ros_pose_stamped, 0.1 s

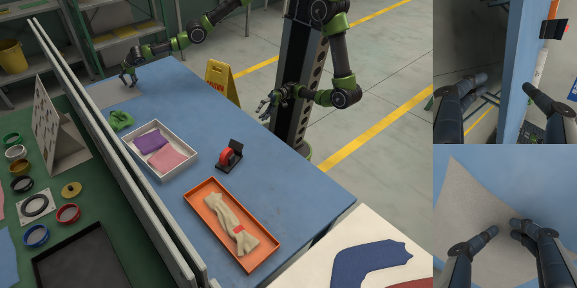R 739 -586 20, 12 -16 -98, -60 77 -21, 18, tips 0 -19 146, 12 16 146, -12 16 147. L 302 115 5, 87 0 -50, 50 0 87, 59, tips 0 39 145, 12 -38 147, -12 -37 147. Base. Camera 1140 888 944, -40 -57 -72, -80 60 -3
right_pose: {position: {x: 0.7394, y: -0.5861, z: 0.0199}, orientation: {x: -0.323, y: 0.941, z: -0.099, w: 0.032}}
right_gripper: {position: 0.0180}
right_thumb: {thumb_x: 0.0000, thumb_y: -0.0193, thumb_z: 0.1456}
right_index: {index_x: 0.0115, index_y: 0.0159, index_z: 0.1463}
right_middle: {middle_x: -0.0115, middle_y: 0.0156, middle_z: 0.1465}
left_pose: {position: {x: 0.3024, y: 0.1152, z: 0.0052}, orientation: {x: 0.611, y: 0.614, z: 0.354, w: 0.353}}
left_gripper: {position: 0.0590}
left_thumb: {thumb_x: 0.0000, thumb_y: 0.0386, thumb_z: 0.1455}
left_index: {index_x: 0.0115, index_y: -0.0376, index_z: 0.1466}
left_middle: {middle_x: -0.0115, middle_y: -0.0375, middle_z: 0.1466}
base: {forward: 0.0000, left: 0.0000, turn_left: 0.000}

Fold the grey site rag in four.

right_pose: {position: {x: 0.7210, y: -0.5831, z: 0.0148}, orientation: {x: -0.323, y: 0.941, z: -0.098, w: 0.031}}
right_gripper: {position: 0.0226}
right_thumb: {thumb_x: 0.0000, thumb_y: -0.0196, thumb_z: 0.1457}
right_index: {index_x: 0.0115, index_y: 0.0210, index_z: 0.1473}
right_middle: {middle_x: -0.0115, middle_y: 0.0197, middle_z: 0.1474}
left_pose: {position: {x: 0.3024, y: 0.1149, z: 0.0053}, orientation: {x: 0.611, y: 0.614, z: 0.354, w: 0.352}}
left_gripper: {position: 0.0594}
left_thumb: {thumb_x: 0.0000, thumb_y: 0.0389, thumb_z: 0.1455}
left_index: {index_x: 0.0115, index_y: -0.0375, index_z: 0.1467}
left_middle: {middle_x: -0.0115, middle_y: -0.0374, middle_z: 0.1467}
base: {forward: 0.0001, left: 0.0000, turn_left: 0.000}
